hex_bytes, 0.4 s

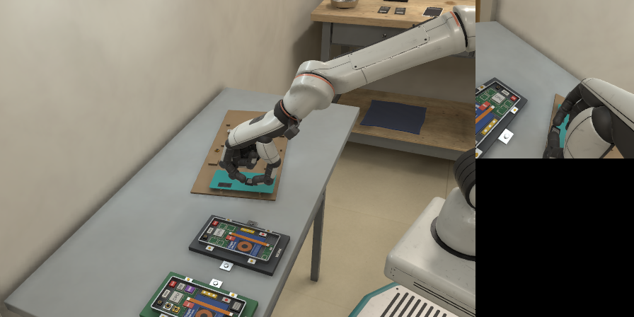R -7 645 822, -4 100 -7, -93 -1 36, 3, tips 24 48 154, 25 84 157, 9 62 97, -14 58 86, -30 57 78. Base. Camera 706, -3 57 82, 100 5 0

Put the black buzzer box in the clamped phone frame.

BB35228C17F48058AEFFF800800800800800800800800800800800800800800800800800800
